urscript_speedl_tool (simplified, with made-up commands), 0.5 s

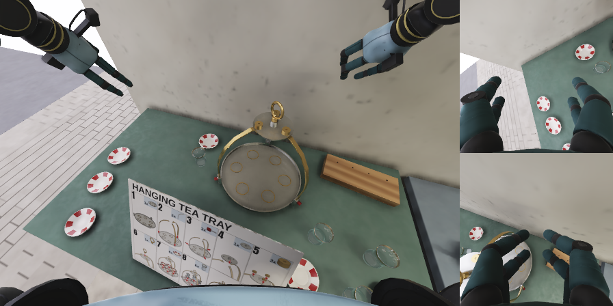R 320 218 449, -1 79 61, 100 0 3, 20, tips 19 -18 131, 19 18 131, -19 18 131, -19 -18 131. L -329 225 451, 0 77 64, 71 45 -54, 108, tips 18 62 131, 19 -62 131, -19 -62 131, -19 61 131. Base. Head 0 52. Camera 634, 0 79 61, 100 0 0

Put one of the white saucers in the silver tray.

right: speedl(in_tool([-0.003, 0.006, 0.005, 0.00, 0.02, 0.01]), a=5)
right: rq_move(208)
right: set_thumb([0.000, 0.000, 0.000])
right: set_index([0.000, 0.000, 0.000])
right: set_middle([0.000, 0.000, 0.000])
right: set_ring([0.000, 0.000, 0.000])
left: speedl(in_tool([-0.001, 0.000, 0.000, 0.00, 0.00, 0.00]), a=5)
left: rq_move(9)
left: set_thumb([0.000, 0.000, 0.000])
left: set_index([0.000, 0.000, 0.000])
left: set_middle([0.000, 0.000, 0.000])
left: set_ring([0.000, 0.000, 0.000])
set_base([0.000, 0.000, 0.000])
set_head([0.00, 0.00])
